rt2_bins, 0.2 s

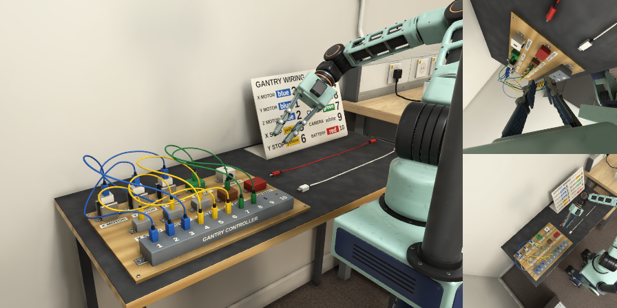R 455 -35 164, -6 77 -63, -63 -52 -58, 24. Base. Camera -309 676 514, 76 -53 -37, -58 -82 -1

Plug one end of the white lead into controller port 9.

0 115 111 106 124 169 87 211 128 128 128
